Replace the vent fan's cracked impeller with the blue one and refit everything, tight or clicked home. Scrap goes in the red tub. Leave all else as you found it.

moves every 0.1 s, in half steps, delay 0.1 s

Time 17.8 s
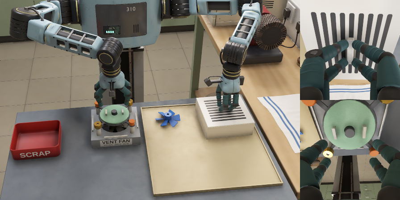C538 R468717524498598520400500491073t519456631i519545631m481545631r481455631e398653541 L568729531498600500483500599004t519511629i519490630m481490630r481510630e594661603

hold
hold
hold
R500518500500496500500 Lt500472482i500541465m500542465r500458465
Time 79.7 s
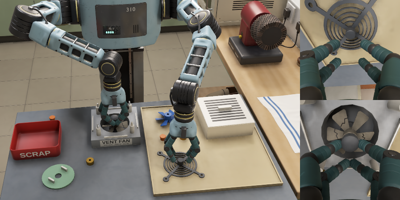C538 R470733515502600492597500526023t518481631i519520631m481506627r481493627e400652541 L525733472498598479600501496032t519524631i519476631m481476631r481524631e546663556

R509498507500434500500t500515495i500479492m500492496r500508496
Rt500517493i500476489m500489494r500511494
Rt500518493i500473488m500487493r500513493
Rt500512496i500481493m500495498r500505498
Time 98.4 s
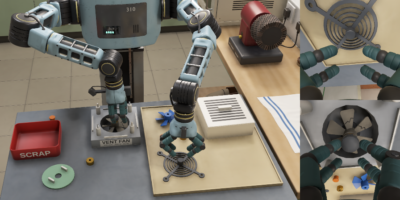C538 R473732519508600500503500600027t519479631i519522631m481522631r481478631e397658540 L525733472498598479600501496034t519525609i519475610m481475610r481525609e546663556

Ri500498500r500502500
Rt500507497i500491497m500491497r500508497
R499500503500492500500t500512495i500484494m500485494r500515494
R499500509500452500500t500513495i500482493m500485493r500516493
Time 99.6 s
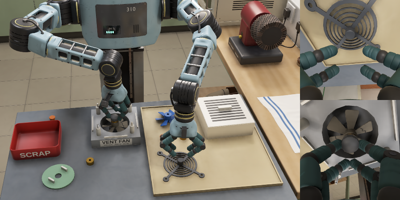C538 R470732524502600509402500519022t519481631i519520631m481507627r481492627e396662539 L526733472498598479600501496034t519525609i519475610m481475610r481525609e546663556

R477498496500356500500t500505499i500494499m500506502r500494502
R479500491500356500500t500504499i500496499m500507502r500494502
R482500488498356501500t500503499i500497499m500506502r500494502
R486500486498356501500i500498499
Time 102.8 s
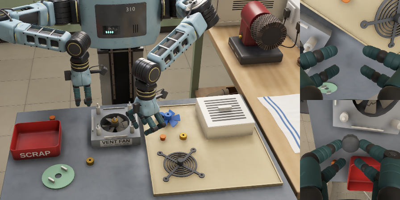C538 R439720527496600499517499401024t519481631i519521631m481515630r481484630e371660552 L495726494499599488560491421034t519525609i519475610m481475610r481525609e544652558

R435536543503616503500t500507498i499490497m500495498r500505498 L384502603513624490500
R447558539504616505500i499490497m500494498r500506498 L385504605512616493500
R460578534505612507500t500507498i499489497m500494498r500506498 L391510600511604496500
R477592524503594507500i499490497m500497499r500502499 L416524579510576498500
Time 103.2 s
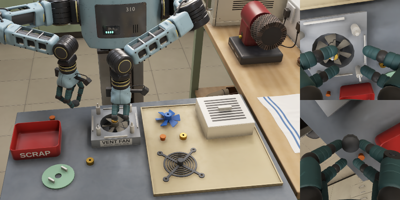C538 R428727534496600504449501414023t519482631i519521631m481512629r481488629e361663561 L474727512500600496491496400034t519525609i519475610m481475610r481525609e536651557

R490594517502570506500t500505499i499492498m500501501r500499501 L444534555506550500500
R499580509500540504500t500504499i499493498m500503501r500497501e508520488 L473528530504524500500
R502558506t500503500i499495499m500504502r500496502
R501532504i499495499m500504501r500496501 L500502504501502502500
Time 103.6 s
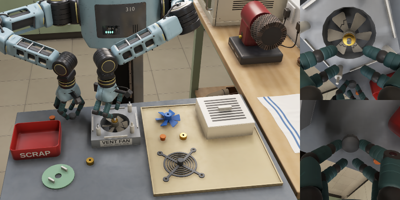C538 R425743537495600507419500441023t519481631i519521631m481512629r481487629e360669561 L464732521501600500462500408034t519525609i519475610m481475610r481525609e529654556

R501514504t500503499i499496499m500504501r500496501
R501502504499500498500t500502499i499496499
R501502502i499497499
Ri499496499
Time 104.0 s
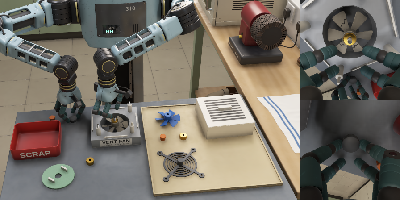C538 R425746537495600507419500442024t519482631i519521631m481516630r481483630e360670560 L464732521500600500462500408034t519525609i519475610m481475610r481525609e529654556

Rt500505499i499492498m500496499r500504499
Rt500508497i499488496m500492497r500508497
Rt500509497i499486496m500491497r500509497
Rt500508498i499488497m500495499r500505499 L504500500
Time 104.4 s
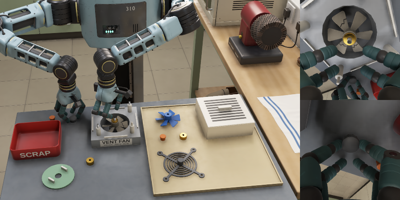C538 R425746537495600507419500442022t519482631i519521631m481511629r481488629e360670560 L464732521500600500462500408034t519525609i519475610m481475610r481525609e529654556

Rt500506498i499490497m500500501r500500501
Rt500505499i499492498m500504501r500496501
Rt500504499i499493498m500505501r500495501
Rt500503500i499495499m500505502r500495502
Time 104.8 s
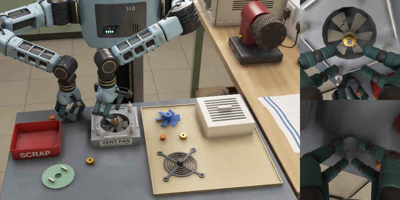C538 R425746537495600507419500442022t519482631i519521631m481511629r481489629e360670560 L464732521500600500462500408034t519525609i519475610m481475610r481525609e529654556

Rt500502500i499495499m500504501r500496501
Rt500501499i499498499m500501500r500499500 L502504506500516500500
Rt500500499i500499500m500498499r500502499 L506512510500546500500
R501492504501500502500t500498500i500502500m500500499r500500499 L510522513500570500500
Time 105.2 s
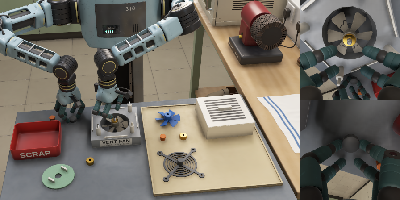C538 R425746537495600507419500442024t519481631i519521631m481514630r481485630e360670560 L464732521500600500457500410034t519525609i519475610m481475610r481525609e529655556

R501476504t500496500i500504500m500502499r500498499 L512528513498582501500
R503460501t500492500i500508500m500510501r500491501 L509530511498568501500
R503450501500500500500m500511502r500490502 L506530509500540500500
R501456504t500496500i500502500m500510502r500491502 L504524505500516500500t500489500i500511500m500511500r500488500
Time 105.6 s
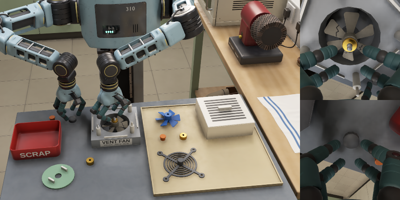C538 R425741537495600507419500442035t519475631i519527631m481518629r481481629e360669561 L466737523500600500423500437034t519525609i519475610m481475610r481525609e532658555

Rr500494501 L501514504500504500500t500488500
R501490502 Lt500491499i500509499m500509499r500491499
Rm500502500r500498500 Lt500499498i500504498m500503498r500498498
Lt500499497i500504496m500503497r500498497
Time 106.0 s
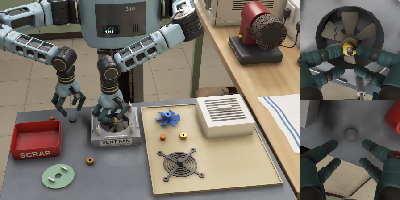C538 R425737537495600507419500442038t519473631i519527631m481526631r481474631e359667562 L466740523500600500420500440016t519516610i519483610m481485609r481515609e532660554

Lt500499498i500504497r500499498
Lt500497499i500505498m500503498r500497499
Li500503500
Li500503499m500501500
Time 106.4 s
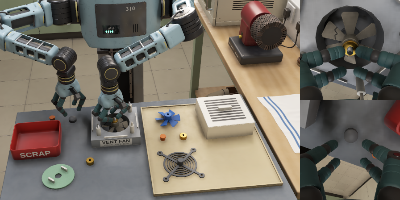C538 R425737537495600507419500442038t519473631i519527631m481527631r481474631e359667562 L466739523500600500420500440012t519515607i519486607m481487607r481513607e532659555

L503496501t500498500m500501500
L503484501
Rr500499500 L503462501i500503499
L501440504t500497499m500501500r500499500
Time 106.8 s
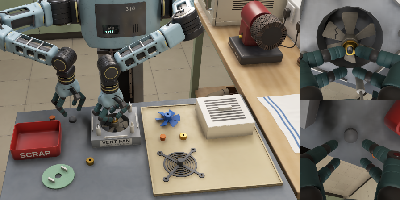C538 R425737537495600507419500442038t519473631i519527631m481527631r481474631e359667562 L466738523500600500420500439011t519514608i519486608m481488606r481512607e532659555

L501422504i500504499
L501428504
hold
L501482504i500505497m500501500
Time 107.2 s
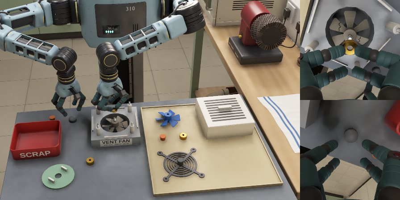C538 R425737537495600507419500442038t519473631i519527631m481527631r481473631e359667562 L466726523500600500420500439011t519514608i519486609m481489606r481511607e533654556

L501496502
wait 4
R503498503
hold
hold
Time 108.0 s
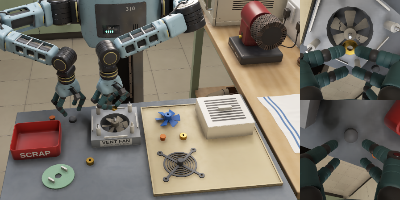C538 R425737537495600507419500442038t519473631i519527631m481527631r481473631e359667562 L466725523500600500420500439011t519514609i519486609m481490606r481511607e533653556

hold
R505470502 L510470503
R511440500 L526444505
R533414491 L565442512
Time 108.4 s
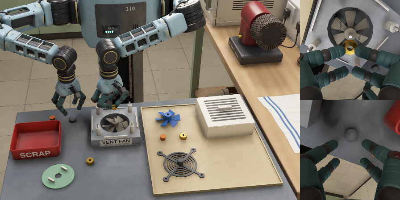C538 R426735537495600507419500442038t519473631i519527631m481527631r481473631e359667561 L467723523500600500420500439011t519514609i519486609m481490606r481511607e534652556

R562412482503500501500e550456454 L605460520e594470531
R594432471504500505500 L635480525
R619458463507500506500 L649492526
R630482458506500504500 L651498528
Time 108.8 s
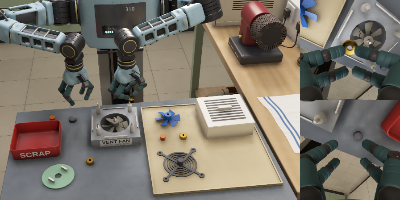C538 R437721533493599509419500442038t519473631i519527631m481527631r481473631e366660555 L484716526499600499420499439011t519514609i519486609m481490606r481511607e548647561

R632496458505500502500 L651500528
R621514462503500503500 L649500528e610510576
R604530469503500501500 L650500530e603514586
R572546480 L649500528
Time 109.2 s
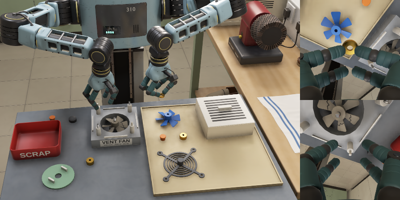C538 R459721525491599513419500442038t519473631i519527631m481527631r481473631e389658542 L511716531499600500420499439011t519514609i519486609m481490606r481511607e570648573

R540550488 L648500529501500497500
R515538494 L648500529
L648502529
L648500529
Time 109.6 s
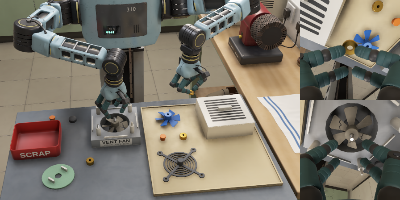C538 R467728523491599513419500442038t519473631i519527631m481527631r481473631e400662539 L537716535499600499420499439011t519514609i519486609m481490606r481511607e586653590

R497500503500500500500 L647500527
L640500528
R498500501 L631502525
L610502521
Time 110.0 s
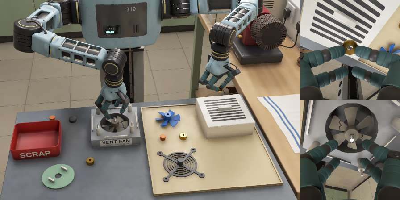C538 R467729523491599513419500442038t519473631i519527631m481527631r481473631e399662538 L562716540499600500420499440011t519514609i519486609m481490606r481511607e595661607

L584500516
L550500512
hold
hold
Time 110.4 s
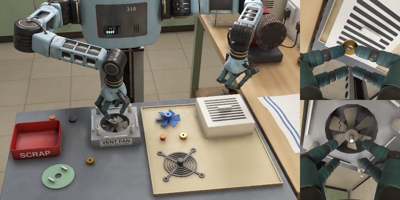C538 R467729523491599513419500442038t519473631i519527631m481527631r481473631e400663538 L576716542499600500420499440011t519514609i519486609m481490606r481511607e597666616

hold
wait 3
R494500502 L494498500
hold
hold
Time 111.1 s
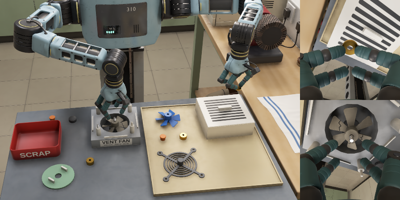C538 R467729523491599513419500442038t519473631i519527631m481527631r481473631e400663538 L576716542500600500420500439011t519514609i519486609m481490606r481511607e597666616

hold
hold
R496518501
R494536500e506508498
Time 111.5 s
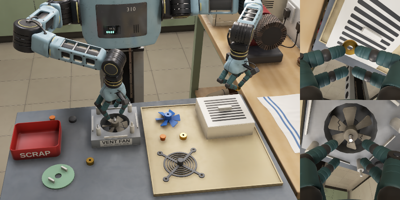C538 R466729523491599513419500442038t519473631i519527631m481527631r481473631e399663539 L576716542500600500420500439011t519514609i519486609m481490606r481511607e597666616

R494544500e507512497
R496538500t500505500i500495500m500495500r500505500e507512497
Rt500501500i500498500m500498500r500502500e506510498
R499510503t500504500i500492499m500493499r500507499
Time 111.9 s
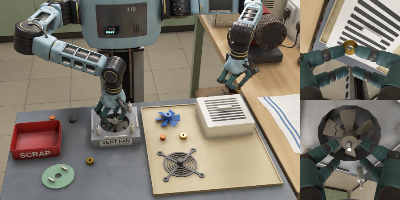C538 R466736523490599513419500442034t519475631i519525631m481525631r481475631e400664538 L576716542500600500420500439011t519514609i519486609m481490606r481511607e597666616

Rt500504500i500496500m500496500r500504500 Lt500498499i500506495
R499500503500502500500i500496500m500496500r500504500
Rt500504501i500496501m500497501r500503501
R496496501t500504500m500496500r500504500 Li500505497
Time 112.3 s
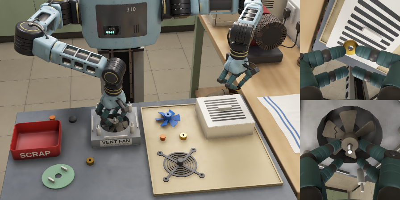C538 R466737523490599513418500442025t519479631i519521631m481520631r481479631e400665538 L576716542500600500420500439011t519514609i519487608m481490606r481511607e597666616

R496480501t500501499i500497499m500498499r500502499
R496458501t500504498i500493497m500494498r500506498
R498428501t500507498i500489496m500491497r500509497
R499408503
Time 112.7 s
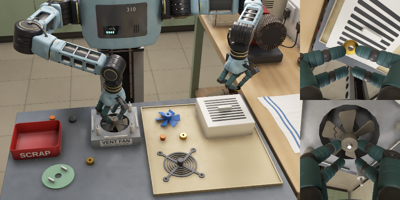C538 R466732523491599513418500443022t519480631i519519631m481516630r481484630e400664538 L576716542500600500420500439011t519515609i519487608m481490606r481511607e597666616

R499402503t500508498i500489497m500494498r500506498
R499414503m500496499r500504499
R498442501
R496472501500500500500i500488496r500501500 Lt500496498i500504498
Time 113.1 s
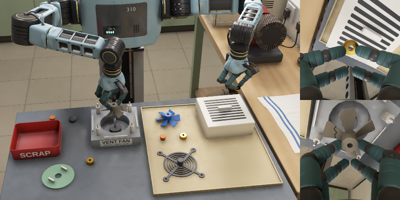C538 R466716523491599513418500443021t519481631i519519631m481508628r481491627e398657540 L576716542500600500420500439011t519515609i519487608m481490606r481511607e597666616

hold
hold
R499500503
hold
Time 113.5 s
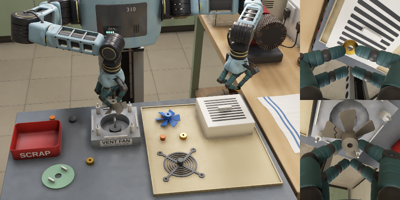C538 R466715523491599513418500443021t519481631i519519631m481507627r481492628e398656540 L576716542500600500420500439011t519514609i519486608m481490606r481511607e597666616

hold
R462500492
R425500480
R384498469
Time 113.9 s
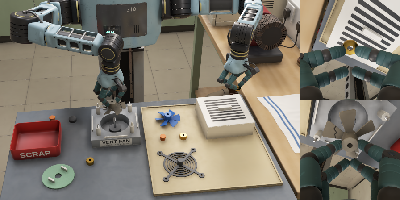C538 R463715522491599513418500443021t519481631i519519631m481507627r481492628e397656540 L576716542500600500420500439011t519514609i519486609m481490606r481511607e597666616

R360498464498500501500
R347498458e401508544
R343500458e406508551 L499498503
R343500458e414510554 Le499492498
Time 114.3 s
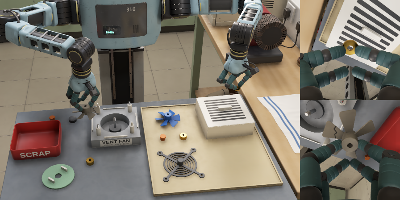C538 R440715515491599512418500443021t519481631i519519631m481507627r481492628e380658546 L575716542500600500420500439011t519514609i519486609m481490606r481511607e597666616

R343500458e423514555
R347506458499500503500e438516549
R358516462e452516541
R389530471
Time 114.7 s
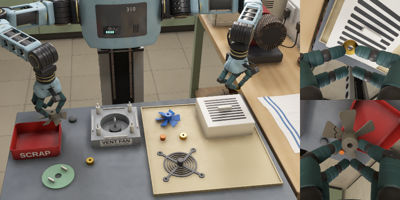C538 R413715507491599512418500443021t519481631i519519631m481507627r481492628e366660555 L575716542500600500420500439011t519514609i519486609m481490606r481511607e597665616

R425540480
R462532492
R484516498498500501500
hold
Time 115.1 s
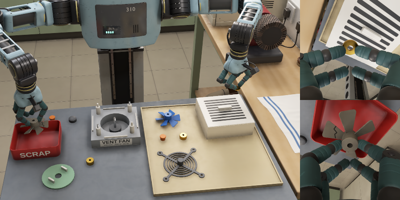C538 R400721504491599513418500443021t519481631i519519631m481507627r481492628e361663560 L575716542500600500420500439011t519514609i519486609m481490606r481511607e597665616

R499500503498500501500
hold
R501504502
R501524502
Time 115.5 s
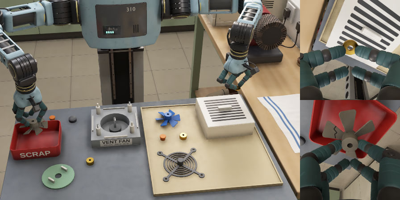C538 R400721504490599512418499443021t519481631i519519631m481507627r481492628e361663560 L575716542500600500420500439011t519514609i519486609m481490606r481511607e597665616

R501548502
R499568503
R499576503
R498572501
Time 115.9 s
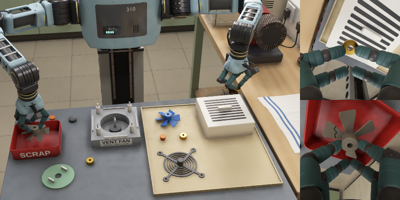C538 R400730504490599512418499443021t519481631i519519631m481507627r481492628e361665559 L575716542500600500420500439011t519514609i519486609m481490606r481511607e597665616

R499560503
R499538503
Lt500496497i500504498
hold
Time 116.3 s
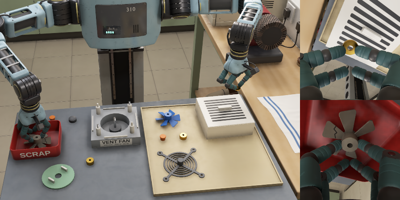C538 R400740504490599512418499443021t519481631i519519631m481507627r481492628e362669558 L575716542500600500420500439011t519514609i519486609m481490606r481511607e597665616

hold
Rt500505499i500491497
R500496500t500502500i500497499
R503476497t500499500i500501500m500501500r500499500
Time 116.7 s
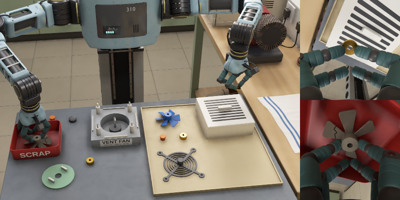C538 R400740504490599512418499443022t519481631i519519631m481507627r481492628e362669558 L575716542500600500420500439011t519513608i519486609m481490606r481511607e597665616

R505454491t500497500i500503500m500503500r500497500
R510426487t500495500i500505500m500506501r500494501
R516412487t500499500i500501500m500507502
R538420498t500495500i500505500m500513502r500487502e521468483
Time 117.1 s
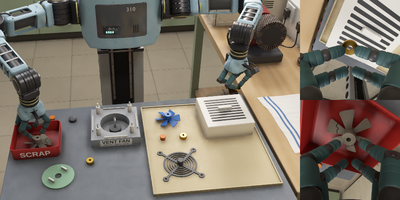C538 R401732502490599511418499443029t519477631i519523631m481511628r481488628e362667558 L575716542500600500420500439011t519513608i519486609m481490606r481511607e597665616

R564440513m500513502r500488502
R598464529m500511502r500489502
R624482541i500502500
R642494546502500499500r500496501 Lt500498499
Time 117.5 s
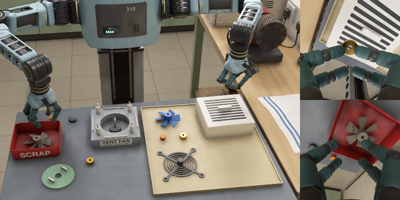C538 R414722504490599511418498443037t519473631i519526631m481524630r481476630e366662555 L575716542500600500420500439011t519513608i519486609m481490606r481511607e597665616

R649498550
R650500552m500501500e582486452
R652500551m500501500
R650500552
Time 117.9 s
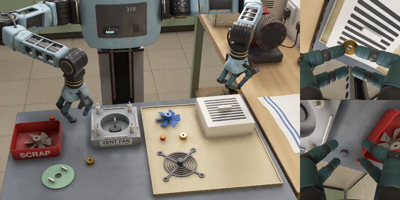C538 R440721512490599512418498443038t519473631i519527631m481526631r481473631e378661547 L576716542500600500420500439011t519513609i519486609m481490606r481511607e597665616

R652500551
R650500552
R649500550501500497500 Li500505496
R649500550e628500487
